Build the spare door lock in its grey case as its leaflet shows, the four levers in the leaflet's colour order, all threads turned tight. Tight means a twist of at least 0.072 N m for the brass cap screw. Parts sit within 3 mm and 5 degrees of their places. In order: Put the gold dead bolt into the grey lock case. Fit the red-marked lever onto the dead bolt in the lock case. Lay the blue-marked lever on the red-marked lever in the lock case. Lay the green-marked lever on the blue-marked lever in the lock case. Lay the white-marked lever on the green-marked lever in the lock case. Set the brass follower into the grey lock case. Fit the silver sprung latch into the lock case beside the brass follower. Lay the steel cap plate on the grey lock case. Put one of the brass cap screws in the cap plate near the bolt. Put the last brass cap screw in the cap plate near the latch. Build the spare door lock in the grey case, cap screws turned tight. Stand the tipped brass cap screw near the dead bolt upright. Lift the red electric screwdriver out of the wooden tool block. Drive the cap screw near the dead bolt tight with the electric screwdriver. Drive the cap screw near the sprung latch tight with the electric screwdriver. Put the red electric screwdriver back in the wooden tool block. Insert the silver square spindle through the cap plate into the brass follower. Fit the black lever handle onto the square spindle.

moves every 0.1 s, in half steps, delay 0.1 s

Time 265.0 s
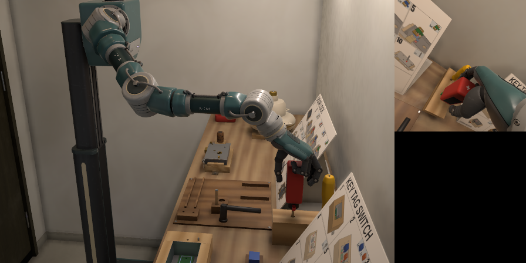C520 R562623510499600502599501485062t515508624i523585625m506585625r490540566l479539559e462574544

Rt500506500i500495500m500495500
hold
Ri500495500m500495500
Rt500504500i500495500m500495500
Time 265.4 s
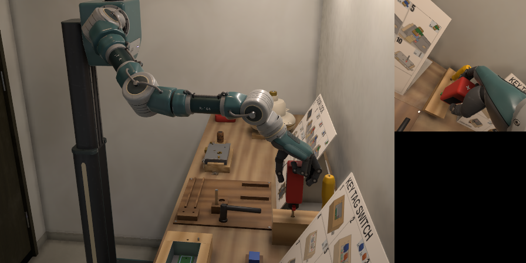C520 R562623510499600502599501485053t515513624i523581625m506581625r490540566l479539559e462574544

Rt500504500i500495500m500495500
Ri500495500m500495500
Rt500504500i500495500m500495500
Rt499504500i500495500m500495500
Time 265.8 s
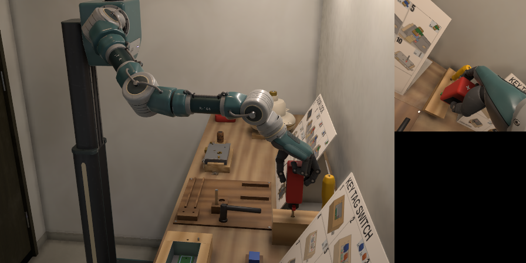C520 R562623510499600502599501485044t516517624i523575625m506576625r490540566l479539559e462574544

Rt499504500i500495500m500495500
Rt499500500i501500500m500500501
Rt501512498i500495499m500495499r500500499l500501499
Rt502525494i499489497m500490496r500500497l500500498
Rt503533490i498484496m499485494l501500497
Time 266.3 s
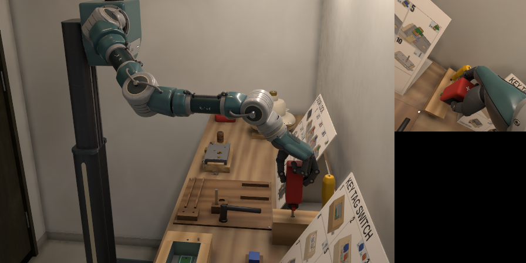C520 R562623510499600502599501485039t515518625i524573625m506573626r490540566l479539559e462574544

Rr500500497l501501497
Rt503532490i498483496m499483495r500500497l501501497
Rr500500497
Rr500500497l500500498
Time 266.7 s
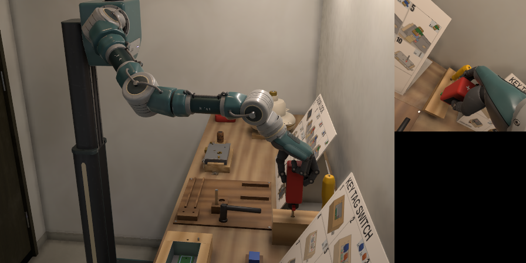C520 R562623510499600502599501485036t515521624i524572625m506572625r490540562l479540556e462574544

hold
Rm500484494r500501497l500500498
R498496504
R498484504
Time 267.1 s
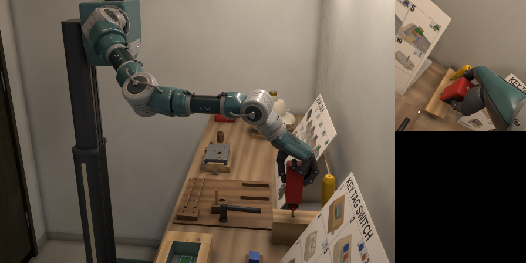C520 R562623510499600502599501485036t515520624i524571625m506572625r490541558l479540553e462574544

R498470504t503533489r499501498l500501499
R498450504
R498438504
R498426504r500502499l500501499
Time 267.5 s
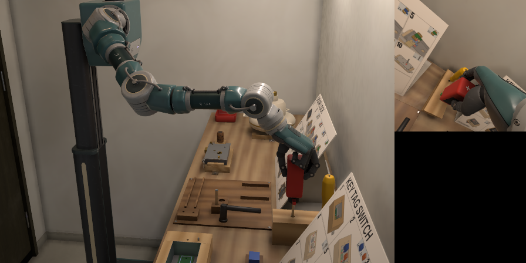C520 R562617510499600502599501485036t515521624i524571625m507572625r490542556l478541552e462573543

R497422506
R491420524500496500500
R482426545500494500500
R472436571500490500500e466492480
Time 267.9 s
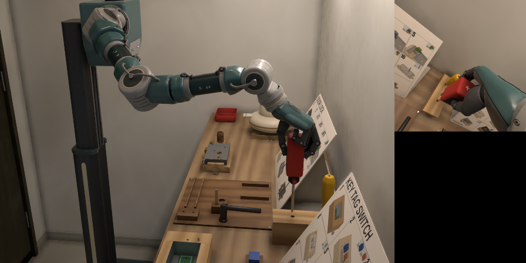C520 R562603513499600502599501486036t515521624i524571625m507572625r490543556l478542551e461569540

R466452593500488500500
R462466607500486500500
R461476610502486499500
R461484610503486501500
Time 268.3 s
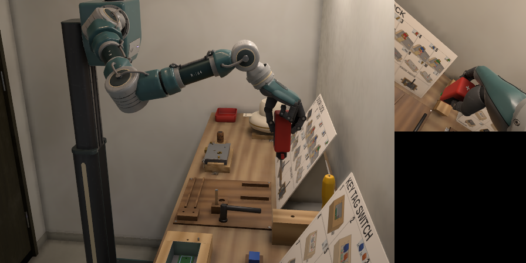C520 R555594531500600501600500495036t515521624i524571625m507572625r490543556l478542551e453569536

R462490611501486502500
R462492611500486500500
R461492612500488500500
R460492611502488499500
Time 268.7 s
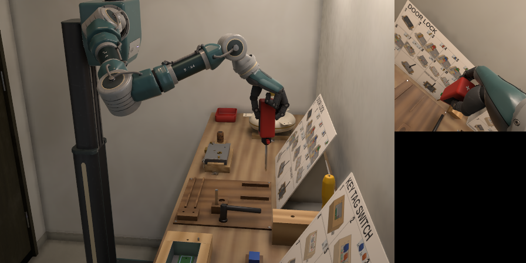C520 R548592552500600500600500504036t515521624i524571625m507572625r490543556l478542551e448571535

R461494612503486501500
R462494611501486502500
R462496611501486502500
R461496610500486500500
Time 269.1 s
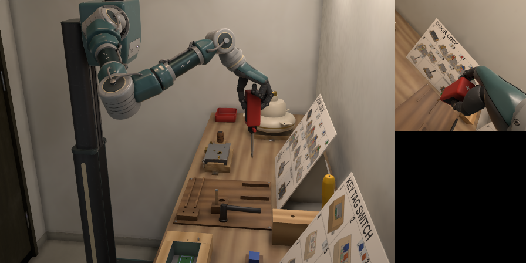C520 R540591574499600500599501513036t515521624i524571625m507572625r490543556l478542551e447573536

R460498611500486500500t504532490
R460498611500488500500
R461500610500488500500
R461502610500486500500
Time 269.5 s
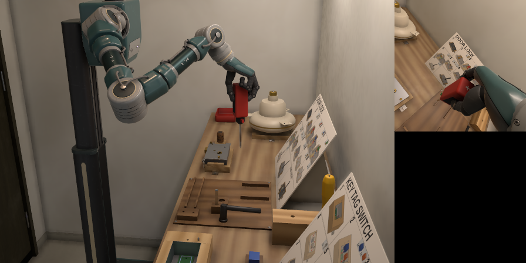C520 R533592596499600500598501522036t516521624i524571625m507572625r490543556l478542551e452578540

R461504610500486500500
R460504611501486502500
R460504611501486502500
R462504611500486500500
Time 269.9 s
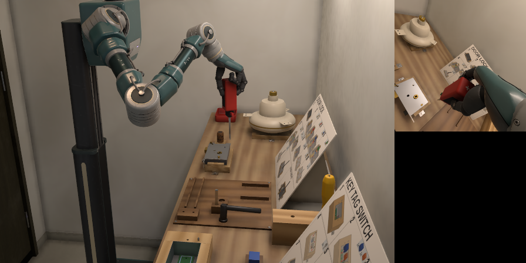C520 R525593618499600500595501531036t516521624i524572625m507571625r490543556l478542551e461583549

R461508610500486500500
R461514610502488499500
R461522605500488500500
R463528600500490500500
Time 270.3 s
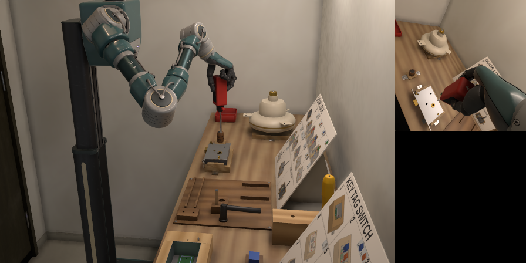C520 R518596640499600500592501540036t516520624i524572625m507571625r490543556l478542551e471589562

R467532588500492500500
R477538564e505522536
R484540537
R493526516500498500500
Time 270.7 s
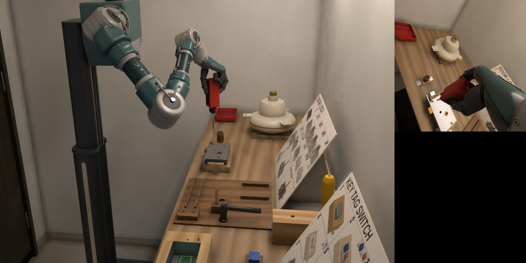C520 R513603655499600499590501544036t516520624i524572625m507571625r490543556l478542551e475595574

hold
hold
hold
hold
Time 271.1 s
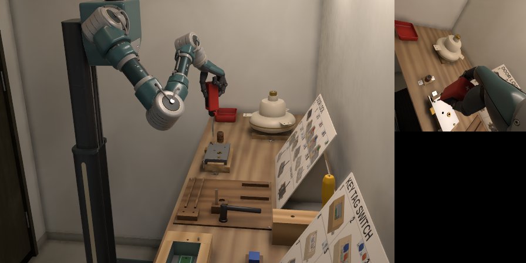C520 R512606656499600499589501545036t516520624i524572625m507571625r490543556l478542551e474596574

hold
R498498501
R498500501
Rt502533490
hold
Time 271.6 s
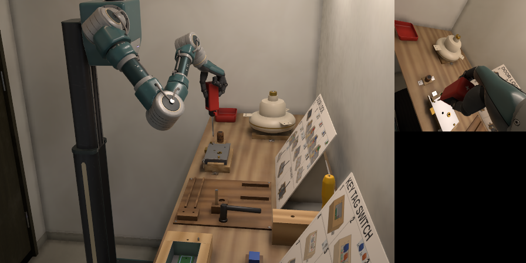C520 R513606656499600499589501545036t516520624i524572625m507571625r490543556l478542551e473596574

hold
R499486503
R498474501
R503462489500502500500
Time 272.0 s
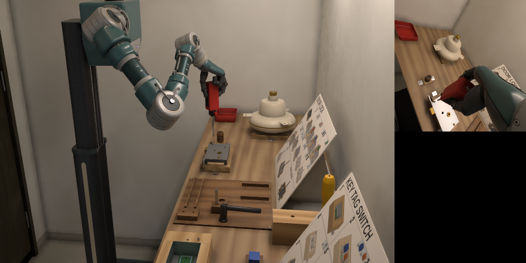C520 R513605656499600499589501545036t516521625i524572625m507572625r490543556l478542551e474596574

R507460473500506500500
R518458443500510500500
R526460421500510500500
R531464406500512500500
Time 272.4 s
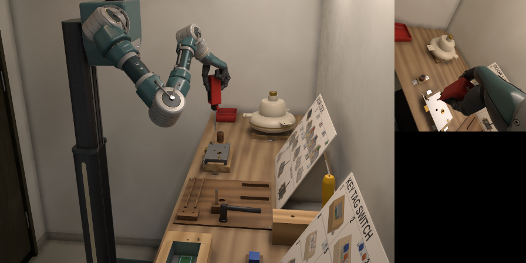C520 R515597648499600500591501540036t516521625i524572625m507571625r490543556l478542551e475593571

R535470399500512500500
R535480397500514500500
R536486394500514500500
R534490395500512500500
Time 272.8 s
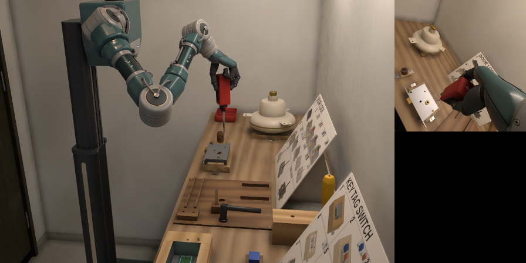C520 R523592627499600500595501532036t516521625i524572625m507571625r490543556l478542551e469587557

R536490394500512500500
R536490394500512500500
R536490394499514498500
R536490394499514498500
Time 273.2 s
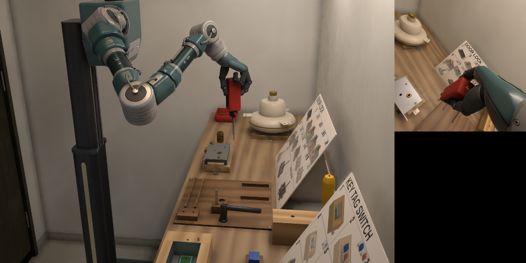C520 R530590605499600501597501524036t516521625i524572625m507572625r490543556l478542551e458581546

R534492395500512500500
R534494395500512500500t501532489m499484493
R536496394500514500500
R536496394500514500500
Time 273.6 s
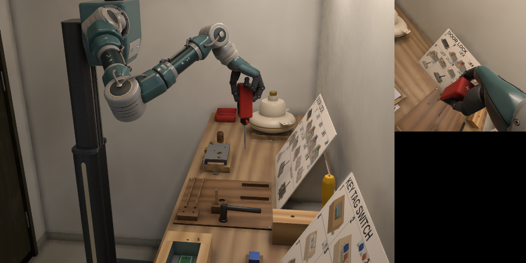C520 R538590583499600502599501515036t516520624i524571625m506571625r490543556l478542551e451576539

R536498394500514500500
R534500395499514498500
R534500395497514499500
R534500395498512501500
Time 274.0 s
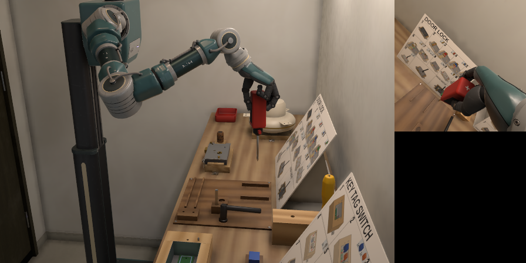C520 R545590560499600502600501506036t515521624i524571625m506572625r490543556l478542551e448572536

R536500394500512500500
R536502394500514500500
R534504395499514498500
R534510398499512498500
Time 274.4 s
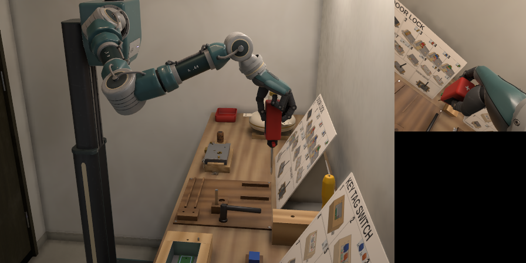C520 R553591538498600503600502496036t515521624i524571625m506572625r490543556l478542551e451570536

R534518398498512501500
R532526403498510501500
R528532417497508499500
R519536441
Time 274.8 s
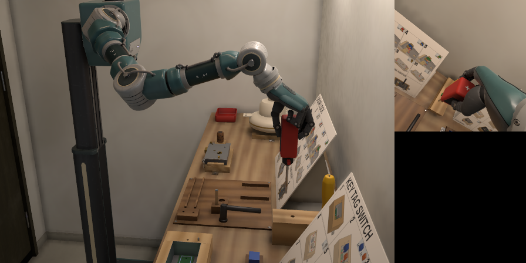C520 R560596517498600504599502489036t515521624i524571625m506572625r490543556l478542551e459568538

R510534465497504499500t504532490
R504522486
hold
hold
